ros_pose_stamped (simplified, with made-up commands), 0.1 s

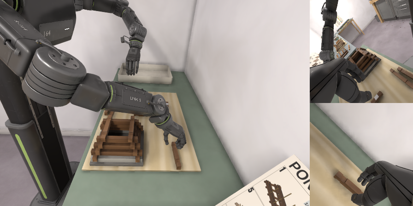R 599 -122 82, -3 0 -100, 98 21 -3, 27, tips 13 19 105, 18 59 106, 3 59 105, -10 60 102, -23 61 92. L 355 168 242, -1 1 -100, 0 100 1, 28, tips 13 -18 105, 18 -59 106, 4 -60 105, -10 -60 102, -23 -62 92. Base. Camera 557 -619 556, -7 85 -52, 99 13 8
right_pose: {position: {x: 0.5993, y: -0.1223, z: 0.0823}, orientation: {x: -0.629, y: -0.777, z: 0.012, w: 0.011}}
right_gripper: {position: 0.0273}
right_thumb: {thumb_x: 0.0125, thumb_y: 0.0193, thumb_z: 0.1047}
right_index: {index_x: 0.0176, index_y: 0.0592, index_z: 0.1057}
right_middle: {middle_x: 0.0034, middle_y: 0.0594, middle_z: 0.1053}
right_ring: {ring_x: -0.0104, ring_y: 0.0600, ring_z: 0.1019}
right_little: {little_x: -0.0230, little_y: 0.0610, little_z: 0.0916}
left_pose: {position: {x: 0.3552, y: 0.1676, z: 0.2419}, orientation: {x: 0.002, y: -1.000, z: -0.004, w: 0.003}}
left_gripper: {position: 0.0285}
left_thumb: {thumb_x: 0.0126, thumb_y: -0.0184, thumb_z: 0.1048}
left_index: {index_x: 0.0175, index_y: -0.0593, index_z: 0.1057}
left_middle: {middle_x: 0.0037, middle_y: -0.0597, middle_z: 0.1051}
left_ring: {ring_x: -0.0102, ring_y: -0.0602, ring_z: 0.1025}
left_little: {little_x: -0.0229, little_y: -0.0616, little_z: 0.0915}
base: {forward: 0.0000, left: 0.0000, turn_left: 0.000}

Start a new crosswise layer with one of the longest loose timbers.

right_pose: {position: {x: 0.6212, y: -0.1230, z: 0.0531}, orientation: {x: -0.632, y: -0.775, z: 0.001, w: 0.001}}
right_gripper: {position: 0.0271}
right_thumb: {thumb_x: 0.0128, thumb_y: 0.0199, thumb_z: 0.1047}
right_middle: {middle_x: 0.0034, middle_y: 0.0593, middle_z: 0.1055}
right_little: {little_x: -0.0233, little_y: 0.0611, little_z: 0.0916}
left_pose: {position: {x: 0.3552, y: 0.1679, z: 0.2418}, orientation: {x: 0.002, y: -1.000, z: -0.003, w: 0.003}}
left_gripper: {position: 0.0280}
left_thumb: {thumb_x: 0.0128, thumb_y: -0.0185, thumb_z: 0.1048}
left_middle: {middle_x: 0.0037, middle_y: -0.0595, middle_z: 0.1059}
left_ring: {ring_x: -0.0101, ring_y: -0.0602, ring_z: 0.1025}
left_little: {little_x: -0.0233, little_y: -0.0619, little_z: 0.0915}
base: {forward: -0.0001, left: -0.0001, turn_left: 0.000}
